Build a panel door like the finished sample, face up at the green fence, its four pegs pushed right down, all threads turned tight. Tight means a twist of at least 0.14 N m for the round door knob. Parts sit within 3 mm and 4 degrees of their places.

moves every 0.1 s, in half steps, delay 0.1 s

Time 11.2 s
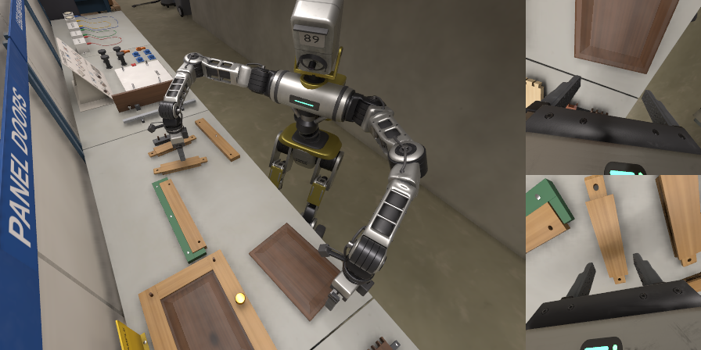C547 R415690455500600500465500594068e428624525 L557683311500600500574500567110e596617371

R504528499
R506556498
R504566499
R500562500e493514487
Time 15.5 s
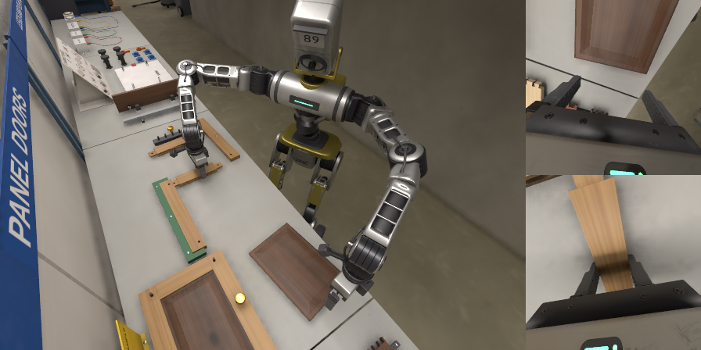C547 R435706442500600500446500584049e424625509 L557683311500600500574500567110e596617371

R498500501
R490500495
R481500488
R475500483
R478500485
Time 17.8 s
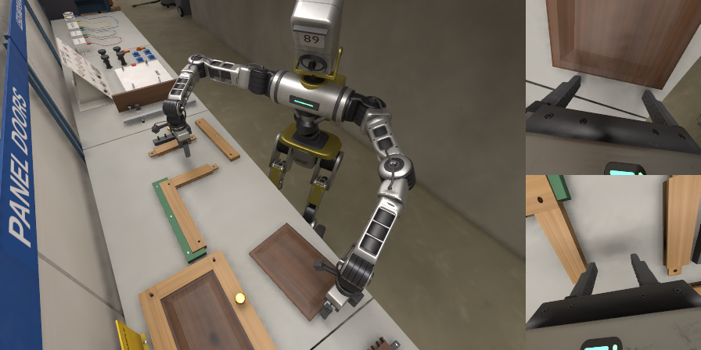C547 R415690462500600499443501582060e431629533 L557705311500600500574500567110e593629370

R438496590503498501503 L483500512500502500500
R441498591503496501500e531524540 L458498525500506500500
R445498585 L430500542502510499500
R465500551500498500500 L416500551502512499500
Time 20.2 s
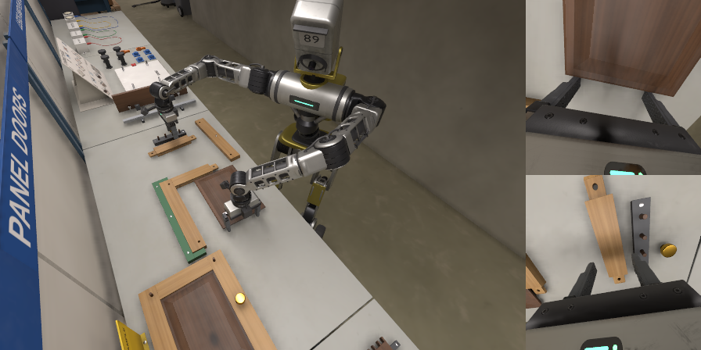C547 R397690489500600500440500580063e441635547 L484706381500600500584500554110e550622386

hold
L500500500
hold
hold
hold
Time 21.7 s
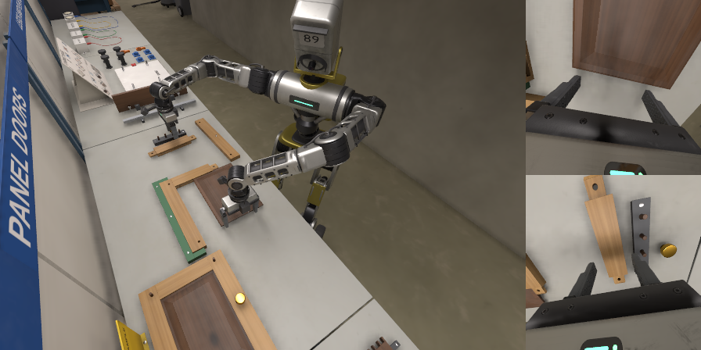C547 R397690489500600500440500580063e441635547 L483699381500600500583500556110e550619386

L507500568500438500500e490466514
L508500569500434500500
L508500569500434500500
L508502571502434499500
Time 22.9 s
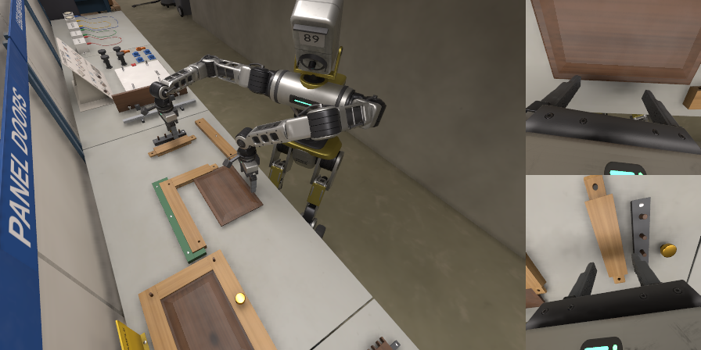C547 R397689489500600500440500580063e441635547 L487698426500600500457500590110e542606397

L502540512e493546492
L499520503e499528492
Le501514496
L500502500
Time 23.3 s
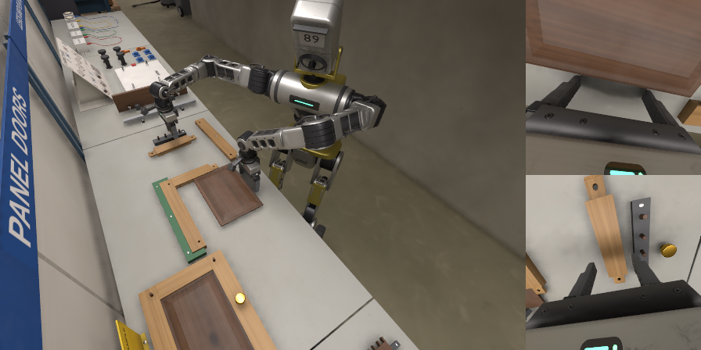C547 R397689489500600500440500580063e441635547 L488705430500600500446500584110e541615395

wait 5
L498500501
hold
L501500502
hold
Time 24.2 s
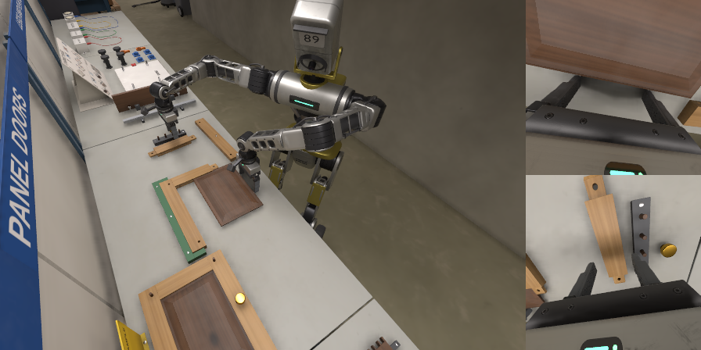C547 R397690489500600500440500580063e441635547 L487705430500600500446500584110e541615396

L499500498
L492500494
L481500490
L459500474
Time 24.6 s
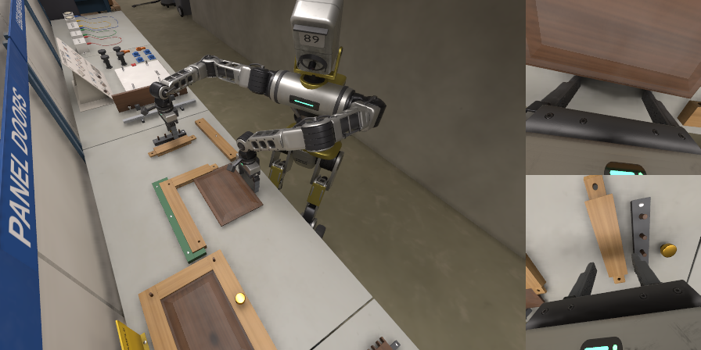C547 R397690489500600500440500580063e441635547 L487705429500600500446500584110e540616396

L434500457
L429500455500498500500e482546515
L440500462e486548514
L458500470e484530516
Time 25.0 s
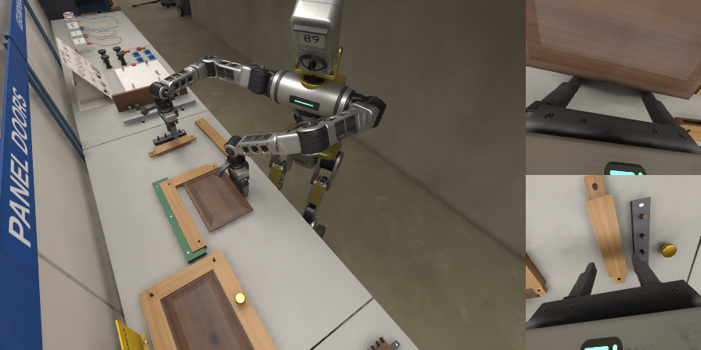C547 R397690489500600500440500580063e441635547 L475705422500600500446500584110e537622398

L470500481
L483500489
hold
hold
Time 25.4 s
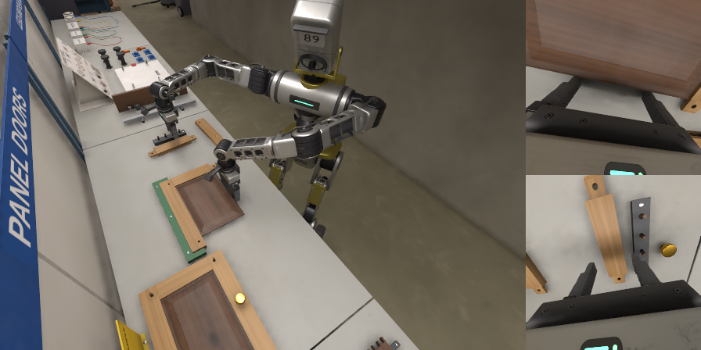C547 R397689489500600500440500580063e441635547 L469705418501600500446500584110e535627401

R502524499 L502456499
R504546499 L509414495
R504552499 L529424467
R502550499 L549458434
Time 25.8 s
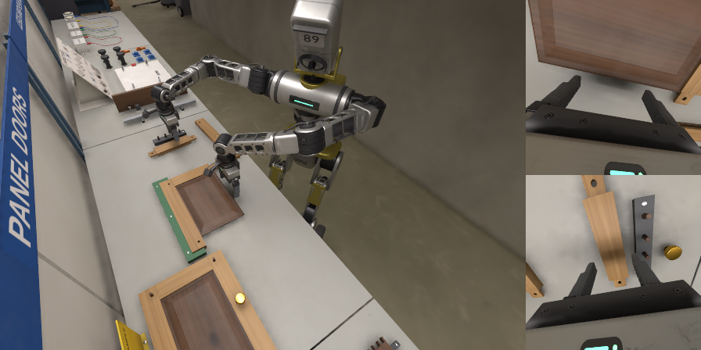C547 R398695489500600500440500580063e441635547 L469696417500600500446500584110e536621399

R502536499 L559478414
R500520500 L556488417
L535494449
R500502500 L511500483
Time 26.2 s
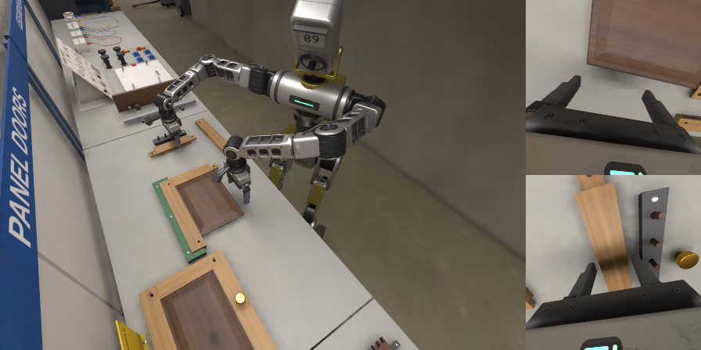C547 R398703489500600500440500580063e440634546 L481689401500600500446500584110e549615387

hold
R500500500500500500460
R500500500500500500460
R500500500500500500460 L500500500
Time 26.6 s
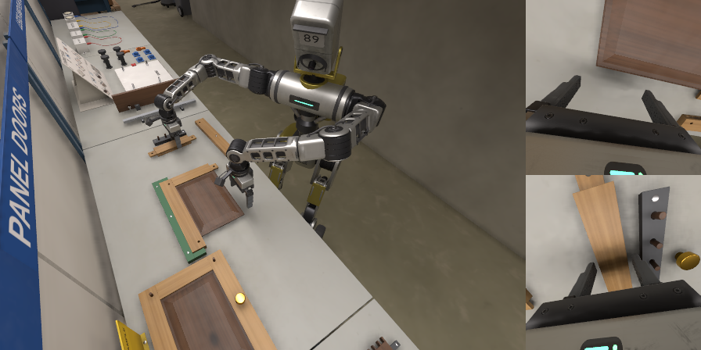C547 R398703489500600500440500580062e440634546 L482689399500600500446500584110e551615386

R500500500500500500490
R500500500500500500490
R500500500500500500490
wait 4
R501454497 L527494461
R506412492500504500500e506510506 L551490423
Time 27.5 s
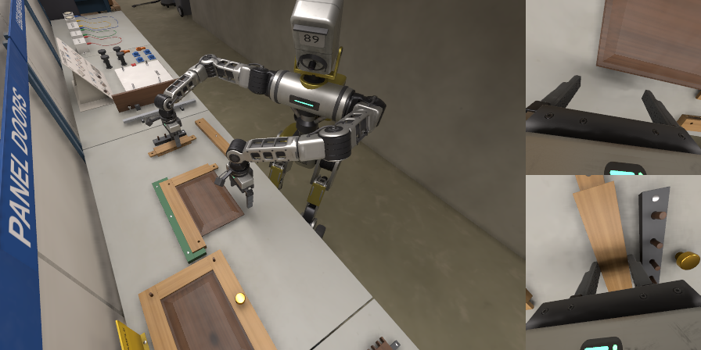C547 R398702489500600500440500580049e440634546 L483689398500600500446500584110e551615386

R521418469500522500500 L564488405
R534452446500542500500 L561488408
R543484430500556500500 L559488409
R551500421500564500500 L559490409
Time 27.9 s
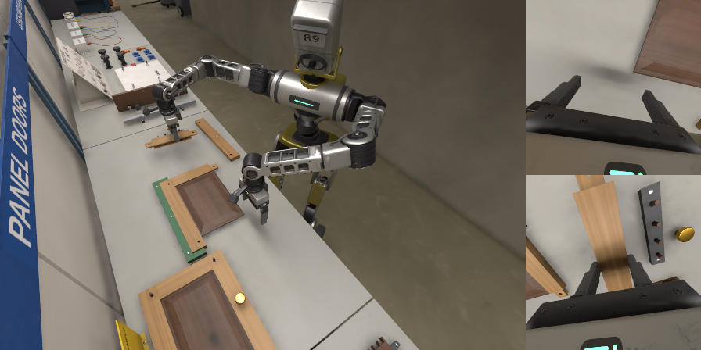C547 R403687480500600500460500591049e439634544 L496686378500600500446500584110e564614378

R553504416500566500500 L559490409
R555504415500566500500 L559488409
R554504417498566501500 L559488409
R554504417497566499500 L559488409
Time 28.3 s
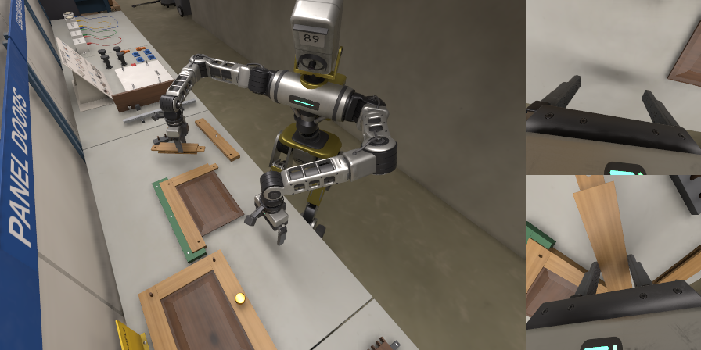C547 R417689460499600501514500599049e430627530 L511684355500600500446500584110e580614373

R554504417497566499500 L559490409e532500495
R554504417500566500500e477470417 L555490415
R554504417500566500500 L535492448
R551502416498566501500
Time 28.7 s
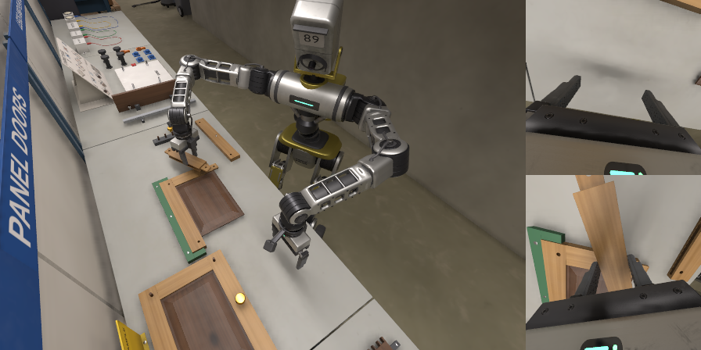C547 R427690444500600500555500584049e426623517 L522682339500600500445500584110e584615372

R552504418498566501500 L500500500
R552504418500566500500
R553502416500566500500
R554504417500566500500e514484406
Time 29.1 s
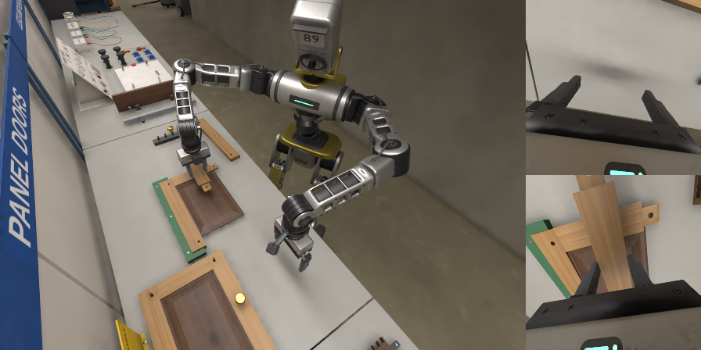C547 R439691425500600501588500547049e424619497 L522682338500600500446500584110e585615372

R554504417498566501500
R554502417498566501500
R554504417500566500500
R553504416500566500500
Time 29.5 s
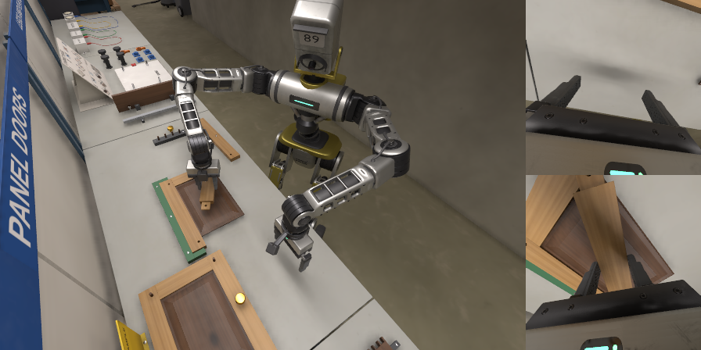C547 R452692405500600500600500492049e431617470 L522681338500600500446500584110e585615372

R552504418498566501500
R552504418498566501500
R554504417500564500500
R554504417500564500500
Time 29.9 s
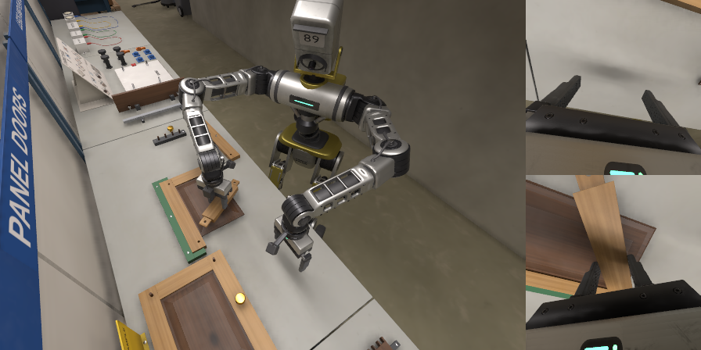C547 R463693388500600500587500450049e438618456 L522681338500600500446500584110e585615372

R554504417498566501500e571510426
R549502423498562501500e573510436
R530502453498536501500e547510460
R507500485500512500500e516502490
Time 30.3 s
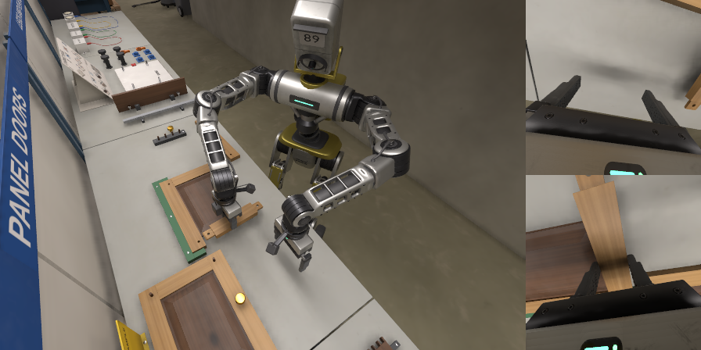C547 R474694372500600500556500417049e454621440 L522682338500600500446500584110e585615372

hold
hold
hold
hold
R500530500
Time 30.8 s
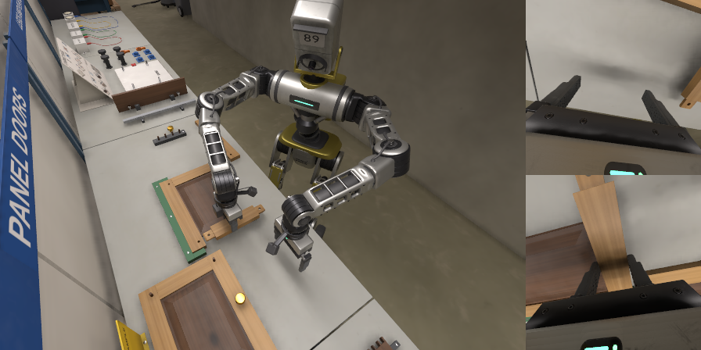C547 R474694371500600500554500416049e456621439 L522682338500600500446500584110e585615372

R500556500
R500548500
R498520501
R498504505
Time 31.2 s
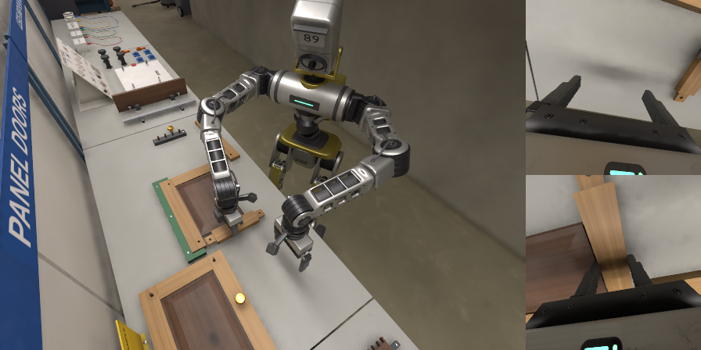C547 R474702371500600501554500416049e457626438 L522682338500600500446500584110e585615372

R493500511
R492500513
R491500512
R491500505
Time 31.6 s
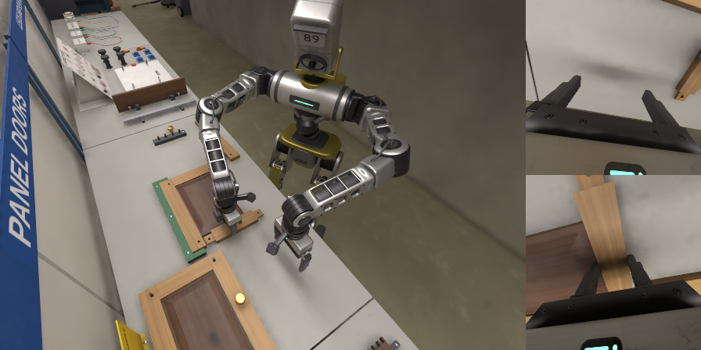C547 R473703373500600500554500416049e455626439 L522682338500600500446500584110e585615372

R490500497
R487500492
R483500489
R487500494
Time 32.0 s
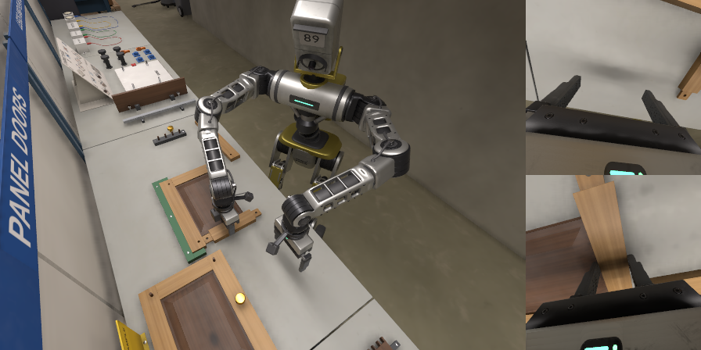C547 R470703372500600500554500416049e455626439 L522681338500600500446500584110e585615372

hold
R500500500
hold
R497500499
R489500493
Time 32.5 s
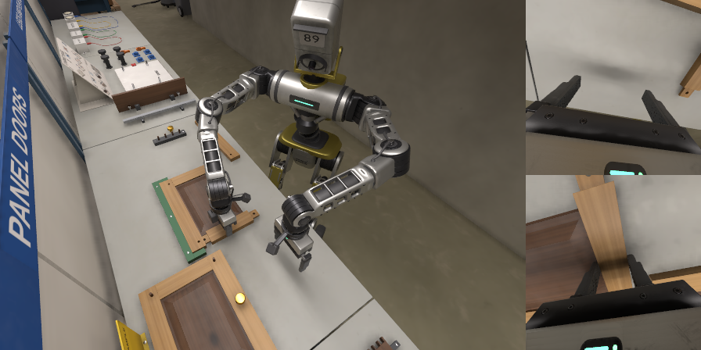C547 R469703372500600500554500416049e455627439 L522682338500600500446500584110e585615372

R481500488
R478500485
R478500485
hold
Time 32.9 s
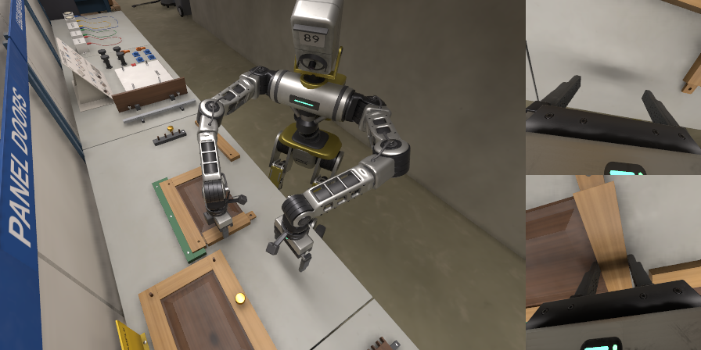C547 R465703369500600500554500416049e457628438 L522681338500600500446500584110e585615372

R492500494
hold
hold
R489500493
hold
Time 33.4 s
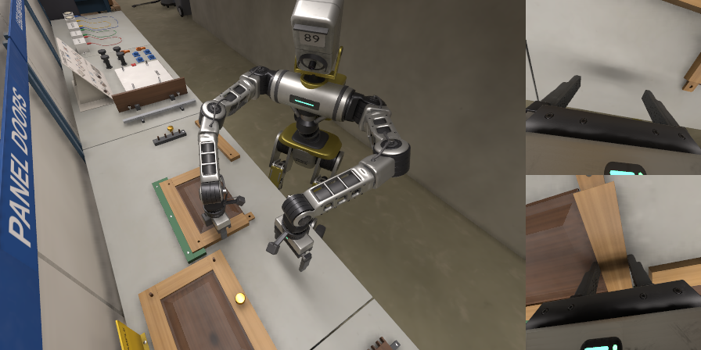C547 R465703369501600501554500416049e458629437 L522681338500600500446500584110e585615372

R487500492
hold
hold
R494500496
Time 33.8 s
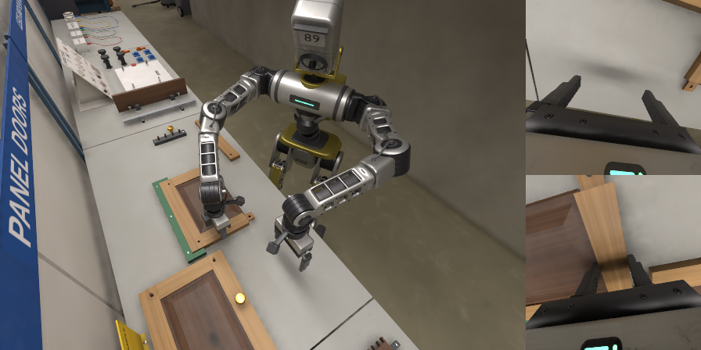C547 R465703369501600502554501416049e458630437 L522681338500600500446500584110e585615372

R497500499497500503510
R499500498497500503509
hold
hold
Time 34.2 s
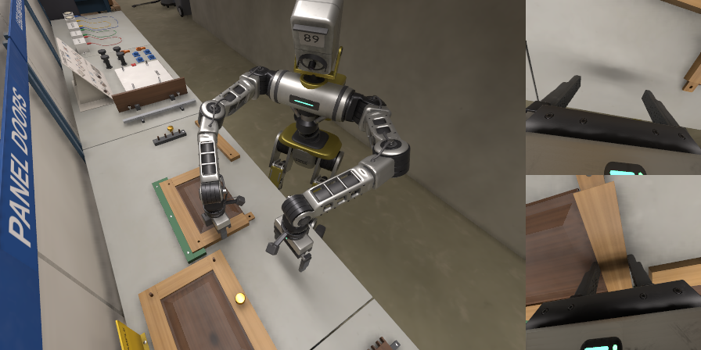C547 R465703369501600501554500416049e457629438 L522681338500600500446500584110e585615372

hold
hold
hold
hold
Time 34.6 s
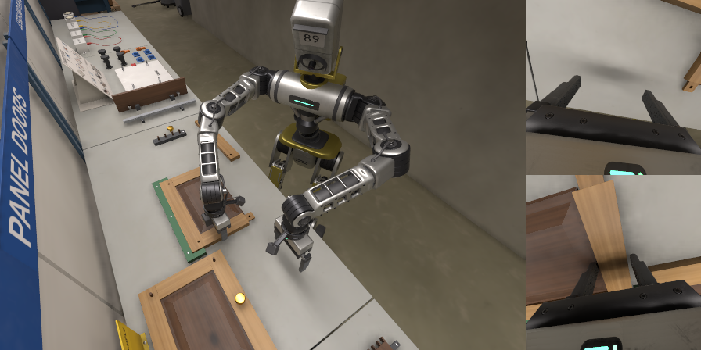C547 R464703368500600500554500416058e457629438 L522682338500600500446500584110e585615372

R501494502
R497458510500498500500
R495426521500494500500
R488440549500482500500
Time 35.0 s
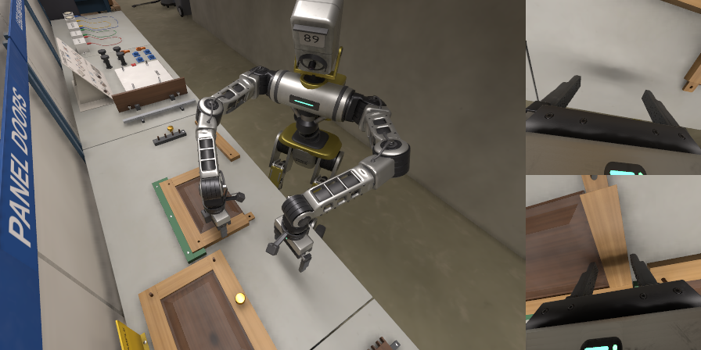C547 R464697370500600500555500417058e456626439 L522682338500600500446500584110e585615372

R480474577500470500500
R475494592500464500500
R475498598502462499500
R475500598502462499500
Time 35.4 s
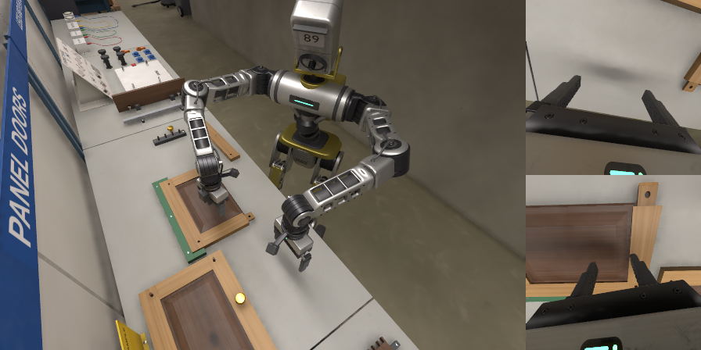C547 R459691390500600500575500434058e439617456 L522682338500600500446500584110e585615372

R473500599502462499500
R473500599502462499500
R475500598500464500500e464490591
R475500598502464499500
